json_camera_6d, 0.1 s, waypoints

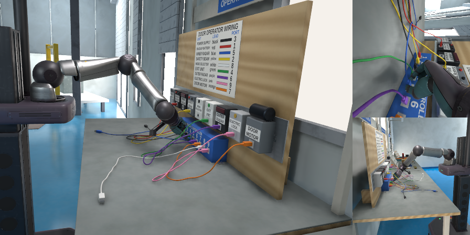R 44 96 1212, 65 66 37, -31 -22 93, 3, tips 15 34 124, 16 59 125, 6 45 63, -10 43 56, -22 42 51. Base. Camera 392, 6 -98 -21
{"arm": {"position": [0.044, 0.096, 1.212], "rotation": [-0.694, 0.718, -0.063, -0.307, -0.215, 0.927], "gripper": 0.003, "thumb": [0.015, 0.034, 0.124], "index": [0.016, 0.059, 0.125], "middle": [0.006, 0.045, 0.063], "ring": [-0.010, 0.043, 0.056], "little": [-0.022, 0.042, 0.051]}, "base": [0.000, 0.000, 0.000]}

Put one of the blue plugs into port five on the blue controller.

{"arm": {"position": [0.052, 0.096, 1.216], "rotation": [-0.693, 0.719, -0.054, -0.296, -0.216, 0.930], "gripper": 0.000, "thumb": [0.017, 0.049, 0.118], "index": [0.019, 0.043, 0.119], "middle": [0.006, 0.045, 0.063], "ring": [-0.010, 0.044, 0.055], "little": [-0.021, 0.041, 0.051]}, "base": [0.000, 0.000, 0.000]}
